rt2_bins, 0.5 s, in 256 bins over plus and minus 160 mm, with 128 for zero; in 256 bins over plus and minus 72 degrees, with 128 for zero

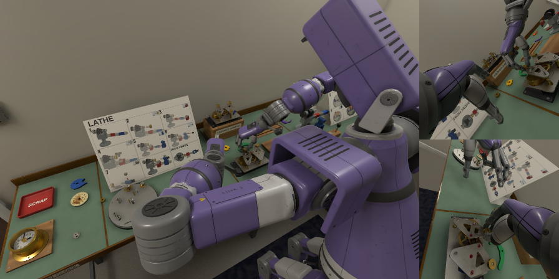R 431 64 76, 0 0 -100, 54 84 0, 8, tips 14 35 124, 24 58 126, 6 58 125, -10 42 56. L 419 216 119, 42 -19 -89, -74 49 -45, 96, tips 15 12 123, 24 -105 124, 6 -106 125, -10 -40 66. Base. Camera -74 507 713, 66 -34 -67, -46 -89 0

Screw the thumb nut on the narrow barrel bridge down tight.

0 128 130 129 128 128 27 255 128 128 128 128 128 128 128 128 128 128 128 128 128 128 128 128 128 128 0 128 128 128 128 128 128 128 128 128 128 128 128 128 128 128
